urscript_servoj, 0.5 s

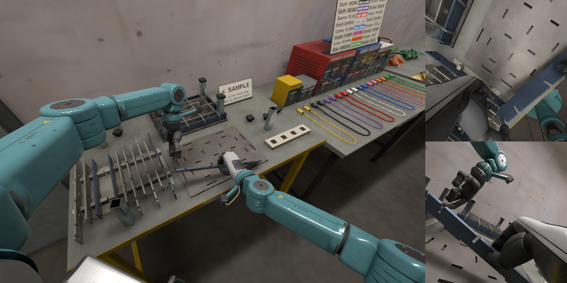R joints 52 8 -85 74 -25 -27 95, 523 140 77, 34 49 -80, 73 40 56, 0, tips 14 39 124, 19 53 125, 5 54 125. L joints 78 35 -85 55 93 -101 60, 459 280 127, -75 -43 -51, -30 -48 83, 37, tips 15 -11 113, 15 -83 114, 6 -43 75. Torso joints 396. Base. Head 20 44. Camera 119 27 607, 68 24 -70, 33 -94 0
servoj([0.9064, 0.1339, -1.4851, 1.2925, -0.4308, -0.4697, 1.6633]) # right
rq_move(255) # right
set_thumb([0.014, 0.039, 0.124]) # right
set_index([0.019, 0.053, 0.125]) # right
set_middle([0.005, 0.054, 0.125]) # right
servoj([1.3546, 0.6129, -1.4851, 0.9554, 1.6218, -1.7598, 1.0479]) # left
rq_move(156) # left
set_thumb([0.015, -0.011, 0.113]) # left
set_index([0.015, -0.083, 0.114]) # left
set_middle([0.006, -0.043, 0.075]) # left
set_torso([0.396])
set_base([0.000, 0.000, 0.0000])
set_head([0.3411, 0.7689])

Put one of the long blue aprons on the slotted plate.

servoj([0.9082, 0.1378, -1.4859, 1.3009, -0.4278, -0.4734, 1.6618]) # right
set_thumb([0.017, 0.059, 0.116]) # right
set_index([0.019, 0.039, 0.119]) # right
set_middle([0.005, 0.047, 0.122]) # right
servoj([1.4818, 0.8620, -1.5128, 1.5367, 1.4323, -1.6343, 1.3117]) # left
rq_move(155) # left
set_middle([0.006, -0.044, 0.074]) # left
set_head([0.3437, 0.7689])
